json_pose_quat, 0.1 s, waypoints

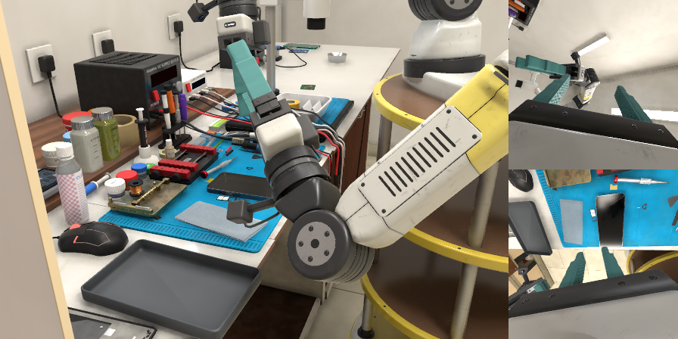R 595 -23 945, 2 31 -95, -60 -75 -26, 34. L 652 103 1031, 1 -85 53, 38 49 78, 89. Camera 896 700 1186, -36 -84 -41, -92 40 -2
{"right": {"position": [0.595, -0.023, 0.945], "rotation": [0.151, -0.936, 0.317, 0.040], "gripper": 0.034}, "left": {"position": [0.652, 0.103, 1.031], "rotation": [0.858, 0.476, 0.099, -0.168], "gripper": 0.089}}

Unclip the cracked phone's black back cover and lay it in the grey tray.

{"right": {"position": [0.575, -0.030, 0.842], "rotation": [0.007, -0.924, 0.383, 0.001], "gripper": 0.095}, "left": {"position": [0.652, 0.104, 1.031], "rotation": [0.858, 0.476, 0.100, -0.168]}}
